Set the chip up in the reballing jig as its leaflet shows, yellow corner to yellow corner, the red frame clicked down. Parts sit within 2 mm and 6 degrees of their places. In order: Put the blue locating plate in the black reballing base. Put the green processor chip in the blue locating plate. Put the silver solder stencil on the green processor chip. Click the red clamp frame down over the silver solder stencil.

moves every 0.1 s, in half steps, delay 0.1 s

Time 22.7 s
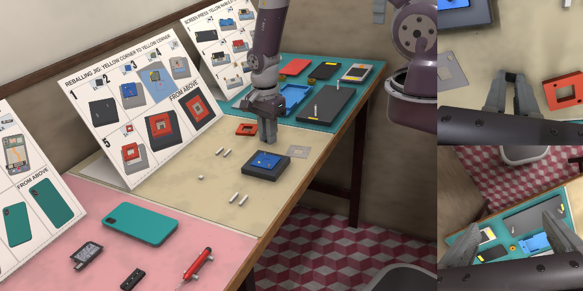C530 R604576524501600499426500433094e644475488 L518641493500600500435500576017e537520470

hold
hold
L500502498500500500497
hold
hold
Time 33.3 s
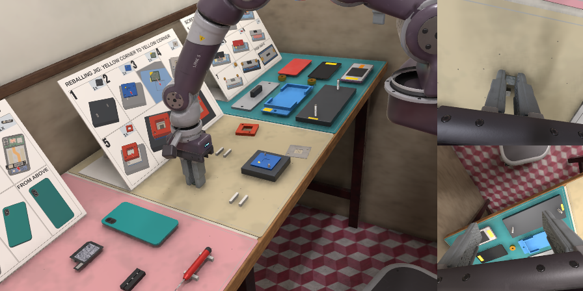C530 R604576524501600499426500433094e644475488 L470641452499600500416499554017e511528439

hold
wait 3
L504496499
L504490499498498500500
L502474500500486500500
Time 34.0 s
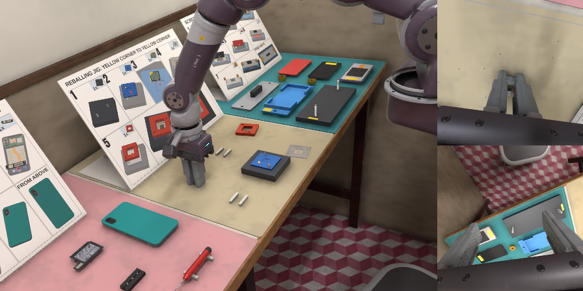C530 R604576524501600499426500433094e644475488 L470640452500600500416500554015e511528439

L504460501500470500500
L514452501500446500500
L526452504500422500500
L537460507500408500500
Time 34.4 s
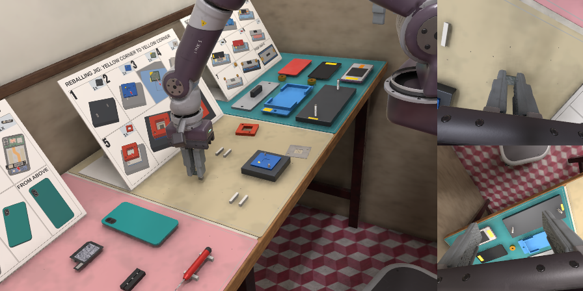C530 R604576523501600499426500433094e644475488 L472632452500600500403500525015e514522439

L547470509498404500500
L553480511498402500500
L555488509500402500500
L557492510500402500500
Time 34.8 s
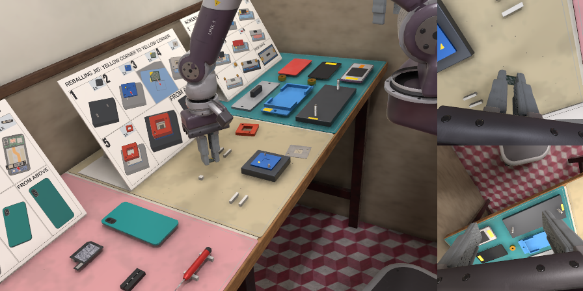C530 R604576524501600499426500433094e644475488 L482627454499600499411499454015e519513440

L557496510500402498500
L555498511502402499500
Re500502500 L555500511500402500500e515482514
L557500510500404500500
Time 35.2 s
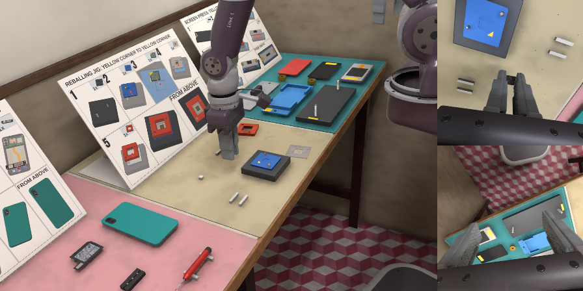C530 R604576524501600499426500433094e644475488 L494626456500600500465500406015e525509442

L557502510500404500500
L555504509500402500500
L555506509500402500500
L550508508500406500500
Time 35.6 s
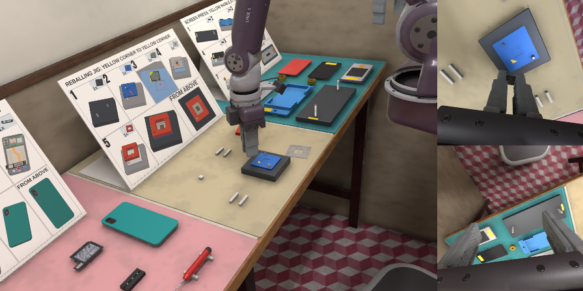C530 R604576524501600499426500433094e644475488 L506627459499600499537500407015e529506446

L540510505502414500500
L526512504502434500500
L514510501500458498500
L506506501500480498500
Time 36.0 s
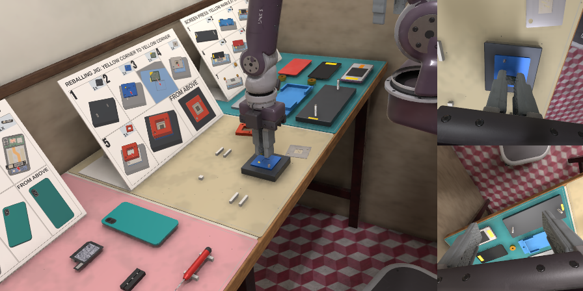C530 R604576524501600499426500433094e644475488 L513630460500600500581500442015e531506448

L502500500500494500500
hold
hold
L502506499
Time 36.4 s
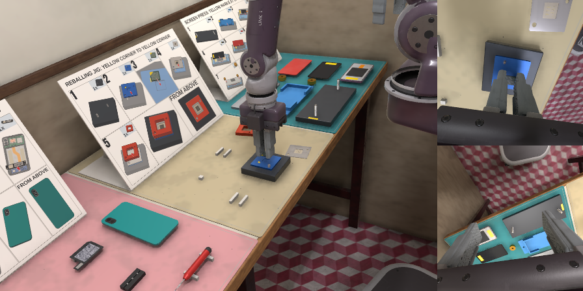C530 R604576524501600499426500433094e644475488 L513631460500600500584500446015e531507449

L502514499
L500514500
L500510500
L502506499
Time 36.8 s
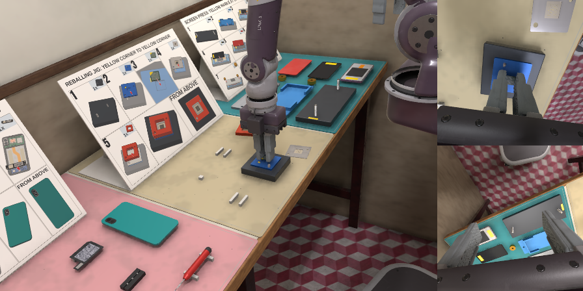C530 R604576524501600499426500433094e644475488 L513633460500600500584500446015e530509450

L502504499
hold
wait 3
L504500499
hold
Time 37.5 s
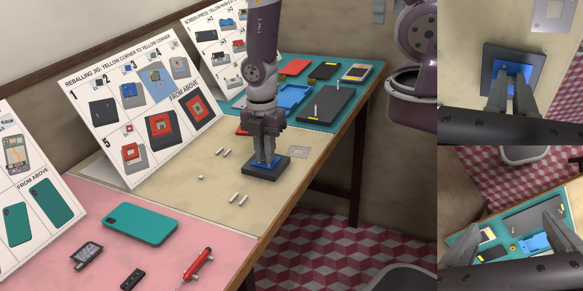C530 R604576524501600499426500433094e644475488 L513634460500600500584500446015e529510450

hold
hold
L500498500
hold
hold
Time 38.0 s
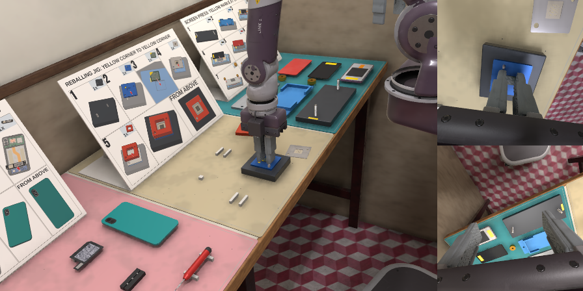C530 R604576524501600499426500433094e644475488 L513635460500600500584500446015e529510450

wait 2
L502498499502500500503
hold
L502496499
hold
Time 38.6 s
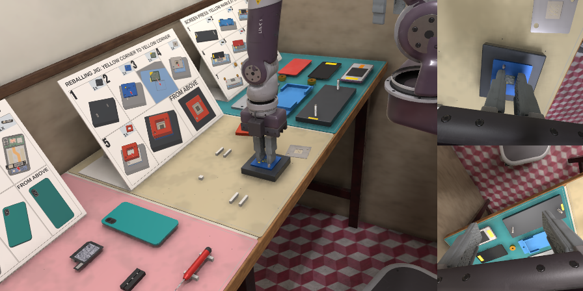C530 R604576524501600499426500433094e644475488 L513634460500600500584500446018e529510450

L500494500500500500516
L500494500
L502494499
L502496499
